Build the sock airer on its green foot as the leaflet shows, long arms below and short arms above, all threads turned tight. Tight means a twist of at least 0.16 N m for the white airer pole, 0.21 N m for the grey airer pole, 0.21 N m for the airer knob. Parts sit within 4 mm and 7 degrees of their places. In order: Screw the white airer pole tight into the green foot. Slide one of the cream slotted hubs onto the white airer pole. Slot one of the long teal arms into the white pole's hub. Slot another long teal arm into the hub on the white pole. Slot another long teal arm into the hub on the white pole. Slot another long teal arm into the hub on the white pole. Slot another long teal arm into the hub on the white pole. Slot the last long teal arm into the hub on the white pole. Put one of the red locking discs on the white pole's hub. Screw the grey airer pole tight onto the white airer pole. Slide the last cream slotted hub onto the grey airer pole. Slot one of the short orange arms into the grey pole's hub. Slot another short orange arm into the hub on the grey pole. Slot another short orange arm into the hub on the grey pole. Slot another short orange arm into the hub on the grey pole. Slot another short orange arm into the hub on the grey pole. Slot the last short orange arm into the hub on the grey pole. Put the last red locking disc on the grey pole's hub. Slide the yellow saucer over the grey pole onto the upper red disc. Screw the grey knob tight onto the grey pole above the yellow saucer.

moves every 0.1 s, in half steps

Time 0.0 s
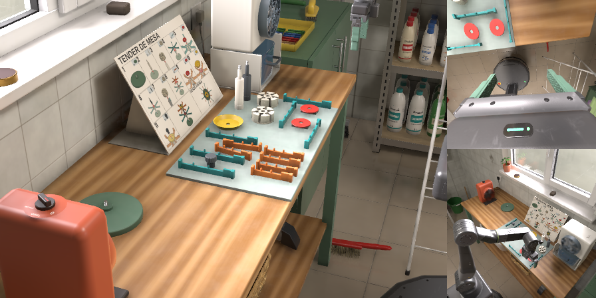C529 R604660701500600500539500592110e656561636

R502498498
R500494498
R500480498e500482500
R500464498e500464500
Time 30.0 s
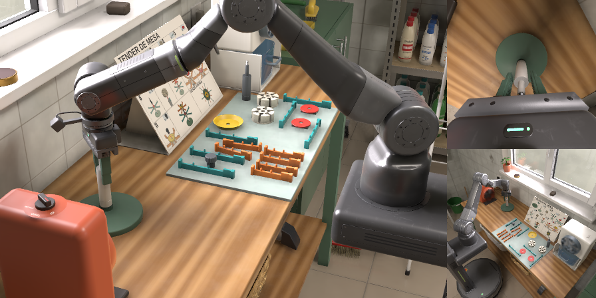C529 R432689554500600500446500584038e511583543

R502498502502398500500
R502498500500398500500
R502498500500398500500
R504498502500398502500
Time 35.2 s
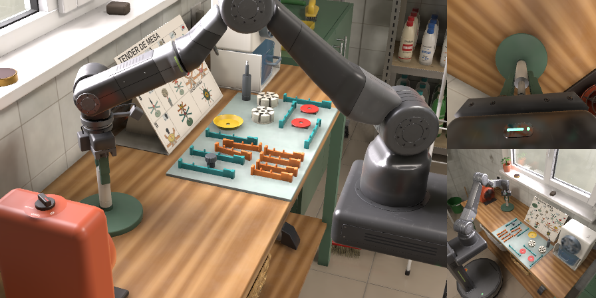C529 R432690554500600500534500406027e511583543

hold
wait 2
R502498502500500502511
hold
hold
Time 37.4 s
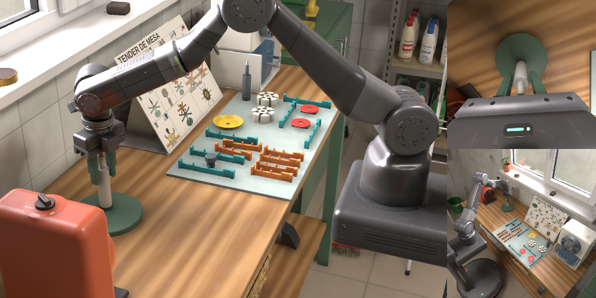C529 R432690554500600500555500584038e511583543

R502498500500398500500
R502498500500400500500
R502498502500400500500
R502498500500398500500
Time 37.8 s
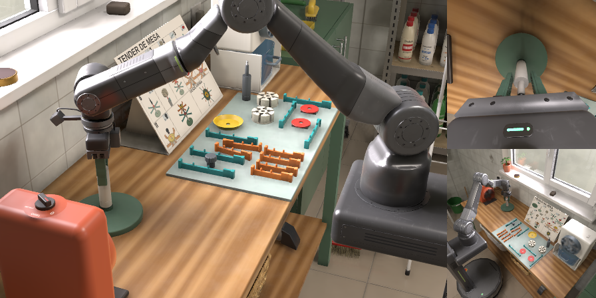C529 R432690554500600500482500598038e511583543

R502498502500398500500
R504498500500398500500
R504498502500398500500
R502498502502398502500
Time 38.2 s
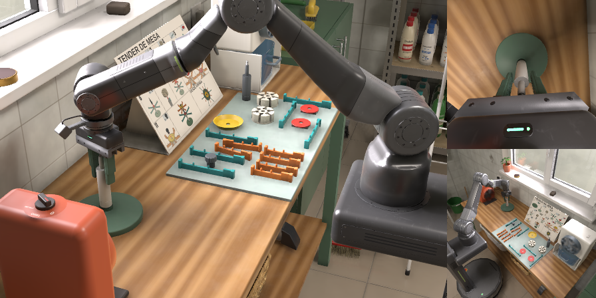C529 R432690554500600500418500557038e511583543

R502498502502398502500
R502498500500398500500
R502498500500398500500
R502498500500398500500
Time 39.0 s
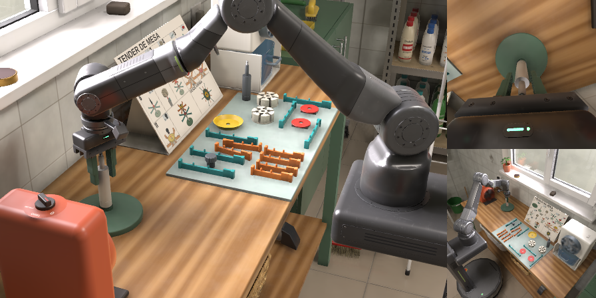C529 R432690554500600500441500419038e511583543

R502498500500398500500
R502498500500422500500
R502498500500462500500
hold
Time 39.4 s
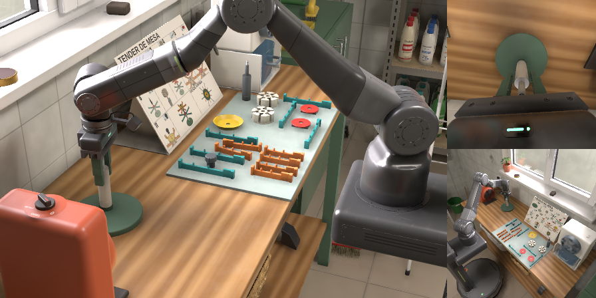C529 R432690554500600500483500401038e511583543

hold
R504498502500502500462
hold
hold
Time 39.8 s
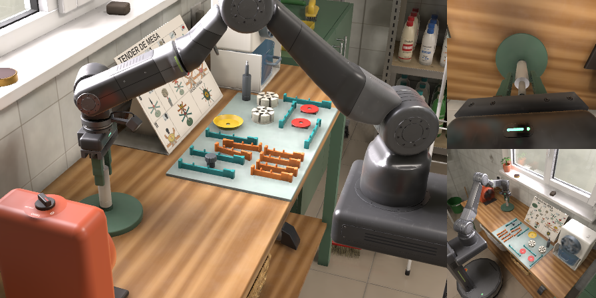C529 R432690554500600500482500402035e511583543

hold
R502498502
hold
R502498502500522502500
R502498502500564502500
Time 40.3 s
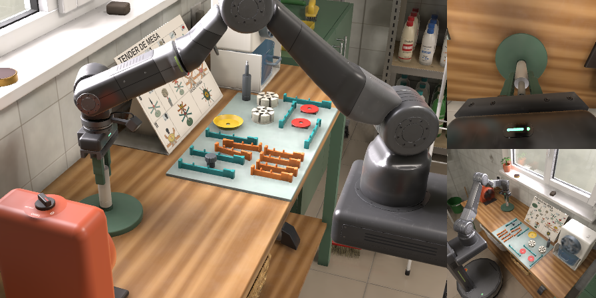C529 R432690554500600500476500403027e511583543

R502498502500592500500
R502498502500600500500
R502498502500602500500
R502498502500602500500
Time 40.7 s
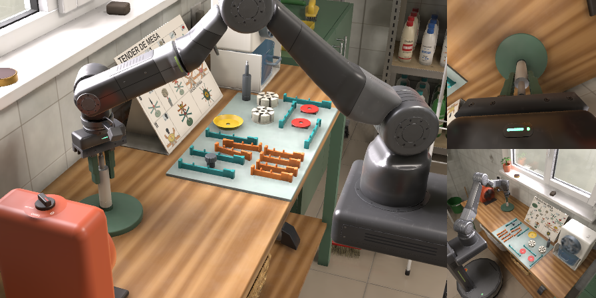C529 R432690554500600500417500444027e511583543

R502498502500602500500
R502498502500602500500
R502498502500602500500
R504498502500602500500
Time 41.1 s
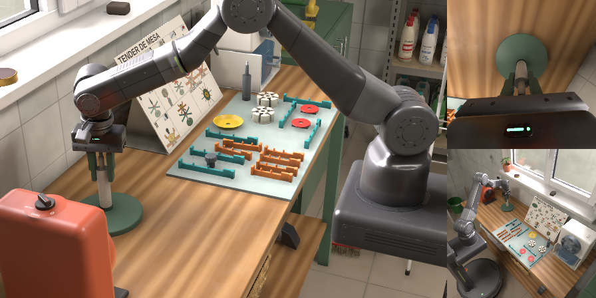C529 R432690554500600500402500518027e511583543

R504498502500602500500
R504498502500602500500
R504498502500602500500
R504498502500602500500
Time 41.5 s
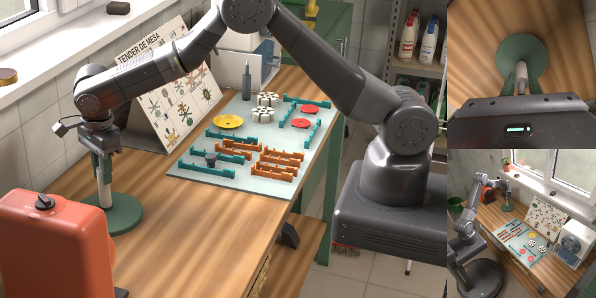C529 R432690554500600500442500581027e511583543

R504498502498602500500
R504498502498602502500
R504498502500602502500
R504498502498602500500
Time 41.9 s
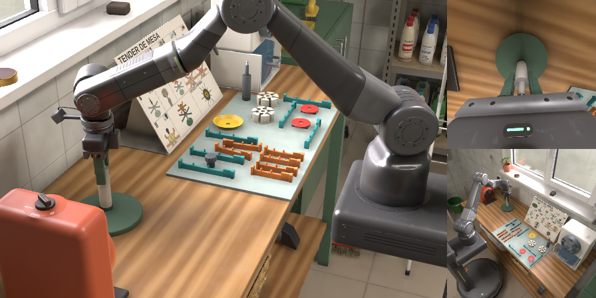C529 R432690554500600500515500599027e511583543

R504498502498602500500
R504498502500602500500
R504498502500602500500
R504498502498602502500
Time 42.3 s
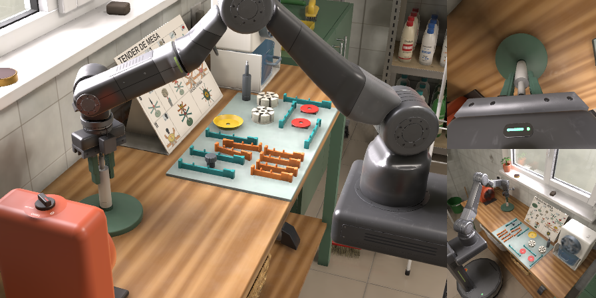C529 R432690554500600500580500560027e511583543

R504498502500602502500
R504498502500602502500
R504498502498602502500
R502498500500602502500
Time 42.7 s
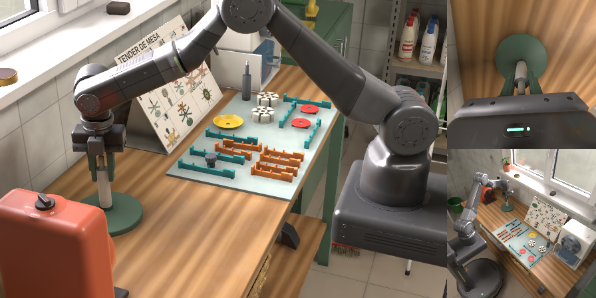C529 R432690554500600500599500487027e511583543

R502498500500602502500
R502498502500602502500
R502498502500602502500
R502498502500602502500
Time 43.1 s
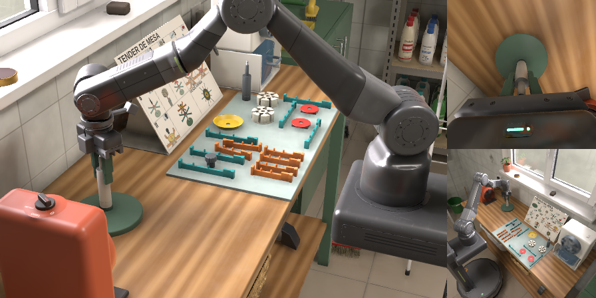C529 R432690554500600500562500422027e511583543

R502498502500580502500
R502498502500538502500
hold
hold
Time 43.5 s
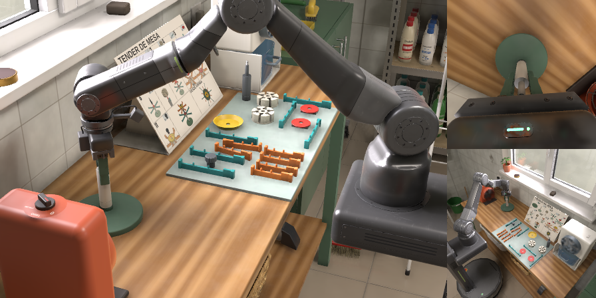C529 R432690554500600500530500405027e511583543

R502498502500500502511
hold
hold
hold
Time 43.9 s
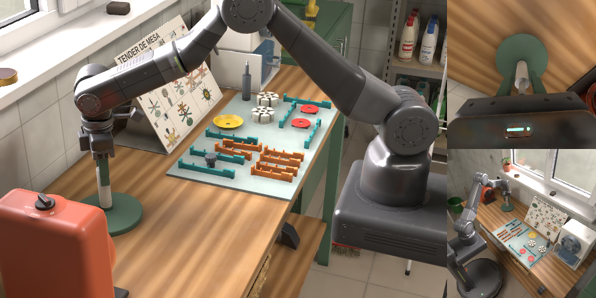C529 R432690555500600500530500405038e511583543

R502498500500492500500
R502498500500456500500
R502498500500420500500
R502498500500402500500
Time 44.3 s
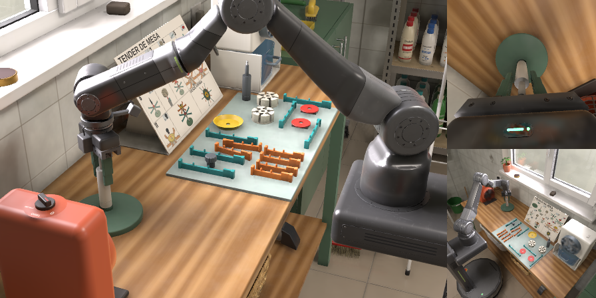C529 R432690554500600500566500425038e511583543

R502498500500398502500
R504498502500398502500
R504498502500398500500
R502498502500398500500
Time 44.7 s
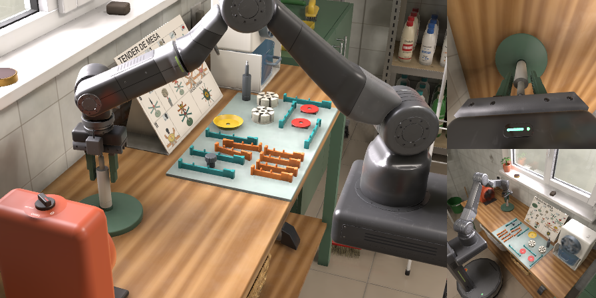C529 R432690554500600500600500493038e511583543

R502498500500398500500
R502498500502398500500
R502498500502398500500
R502498502500398500500
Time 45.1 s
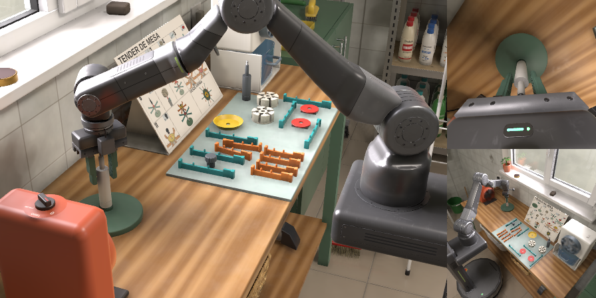C529 R432690554500600500577500564038e511583543

R502498502500398500500
R502498502500398500500
R504498500500398500500
R504498500500400500500
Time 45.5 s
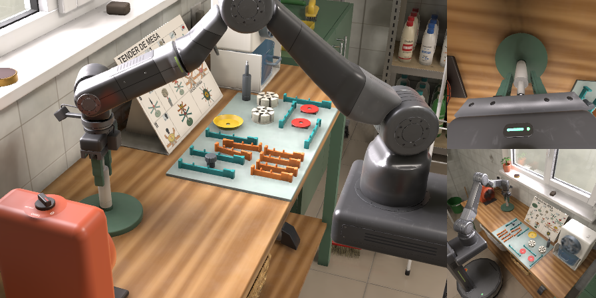C529 R432690554500600500510500599038e511583543

R502498500500400500500
R502498502500398500500
R502498502502398500500
R502498502502398502500
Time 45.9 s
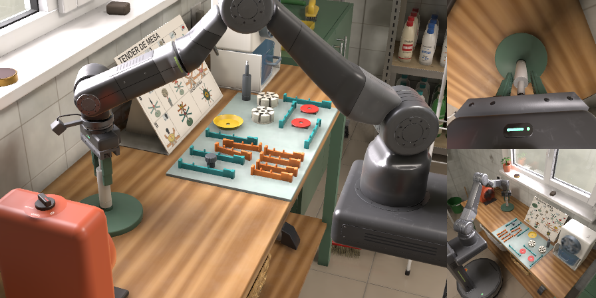C529 R432690554500600500438500578038e511583543

R504498500500398500500
R504498500500398500500
R502498500500398500500
R502498502500398500500
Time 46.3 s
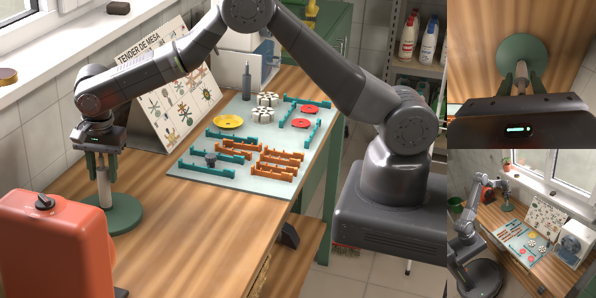C529 R432690554500600500401500513038e511583543

R502498502500398500500
R502498502500398502500
R502498500500398502500
R504498500502398500500
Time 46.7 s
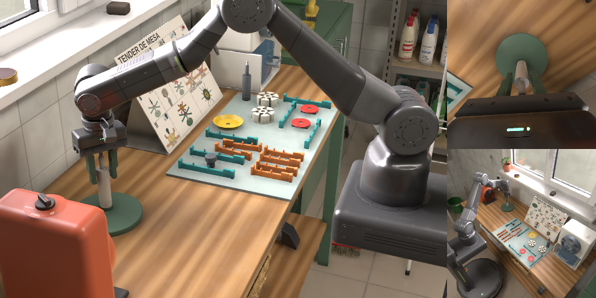C529 R432690554500600500420500440038e511583543

R502498500502398500500
R502498502500398500500
R502498502500406500500
R502498502500442500500
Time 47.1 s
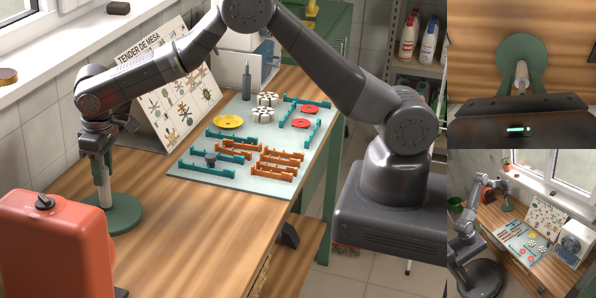C529 R432690554500600500478500402038e511583543

R504498500500480500500
hold
R502498500500500500462
hold
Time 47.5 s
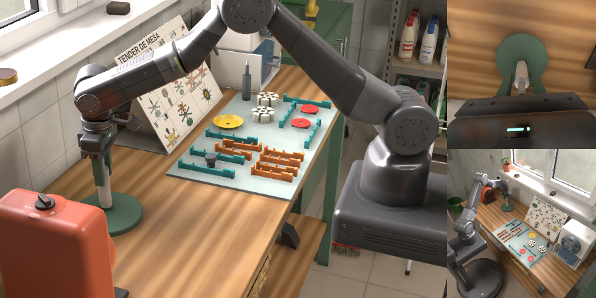C529 R432690554500600500482500402038e511583543

hold
hold
hold
hold
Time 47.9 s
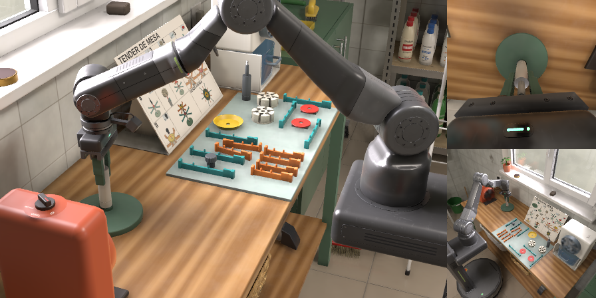C529 R432690554500600500482500402027e511583543

R504498502498508502500
R504498502498544502500
R504498502500580500500
R504498502500598500500
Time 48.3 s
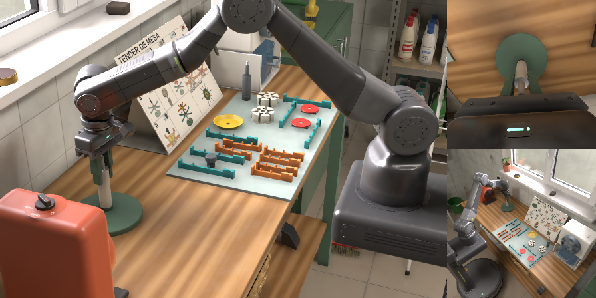C529 R432690554500600500445500417027e511583543

R504498502498602500500
R504498502498602500500
R504498502498602500500
R502498502498602500500
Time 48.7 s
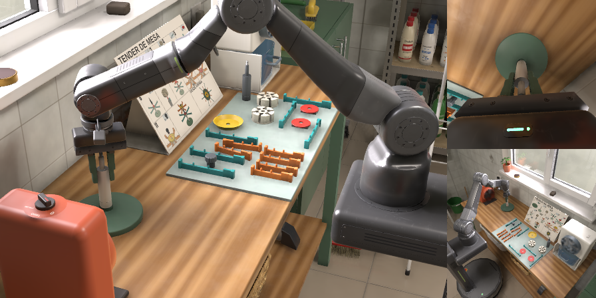C529 R432690554500600500402500479027e511583543

R502498502498604500500
R502498502498602502500
R502498502498602502500
R502498502498602502500
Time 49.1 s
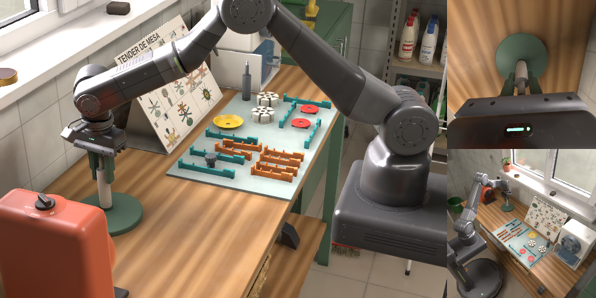C529 R432690554500600500416500554027e511583543

R502498502500602502500
R502498502500602502500
R502498502500602502500
R502498502500602502500
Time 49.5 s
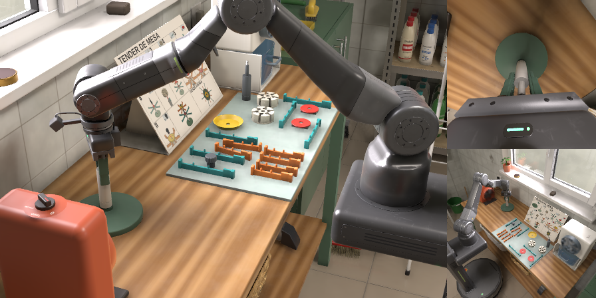C529 R432690554500600500477500597027e511583543

R502498502500602502500
R502498502500602502500
R502498502500602502500
R502498502500602502500
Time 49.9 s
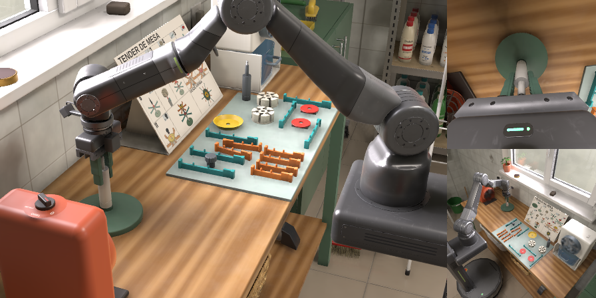C529 R432690554500600500551500586027e511583543

R502498502500602502500
R502498502500602502500
R502498502500602502500
R502498502500602502500
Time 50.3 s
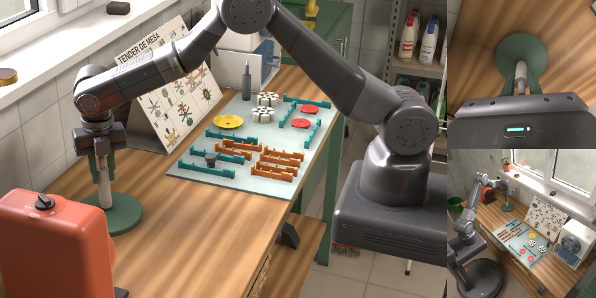C529 R432690554500600500597500526027e511583543

R502498502500602502500
R502498502500602502500
R502498502500602500500
R502498502500602500500
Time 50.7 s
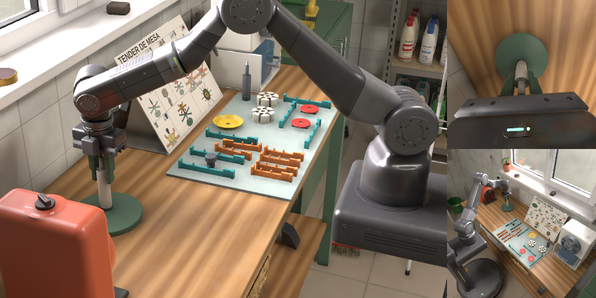C529 R432690554500600500587500451027e511583543

R504498502500602502500
R504498502500602500500
R504498502500594500500
R504498502500560500500
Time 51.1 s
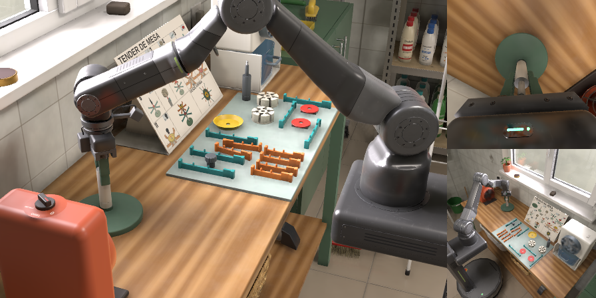C529 R432690554500600500534500406027e511583543

hold
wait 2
R504498502500500500511
hold
hold
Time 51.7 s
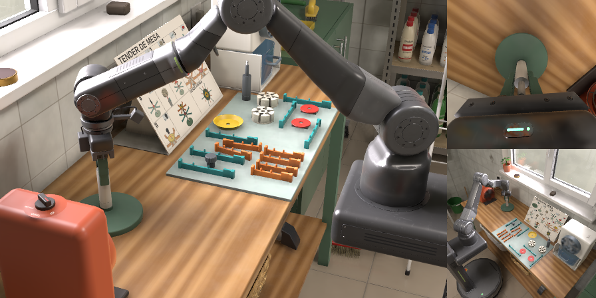C529 R432690554500600500530500405030e511583543

hold
hold
hold
R502498500500476500500
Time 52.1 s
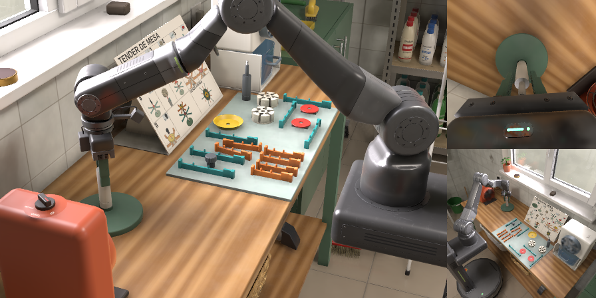C529 R432690554500600500532500405038e511583543

R502498500500434500500
R502498500500406502500
R502498502500398502500
R502498502500396500500
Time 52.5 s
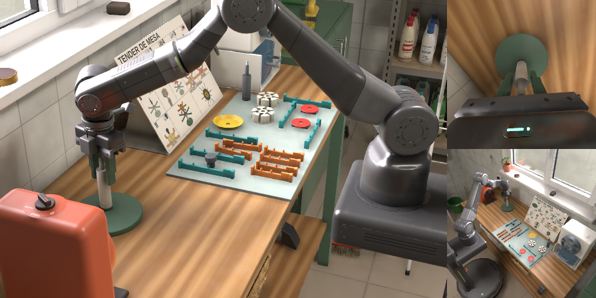C529 R432690554500600500585500448038e511583543

R502498502500396500500
R502498500500396500500
R502498500502398500500
R502498500502398500500
